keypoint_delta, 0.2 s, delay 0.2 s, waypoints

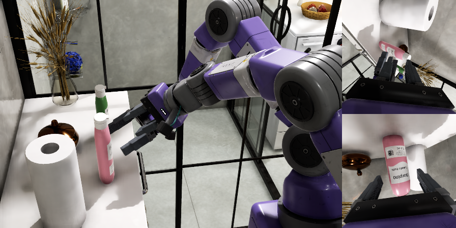R -139 672 869, -82 34 -46, 50 0 -87, 94. L -80 557 780, -71 64 29, -60 -77 24, 35. Camera 791, 0 56 83, 100 0 0

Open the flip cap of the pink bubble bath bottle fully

R452505472519501468478500537 L500500500500500500500500500
